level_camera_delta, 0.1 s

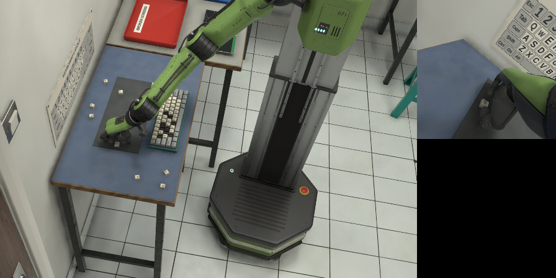R -181 1508 1122, -1 100 0, -100 -1 3, 15, tips 17 25 107, 17 68 108, 6 43 74, -10 41 66. Base. Camera 1517, 8 79 61, 99 -10 0

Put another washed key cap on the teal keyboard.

R501506500500500499498t500502500i500499500m500500500r500500500 B500500500
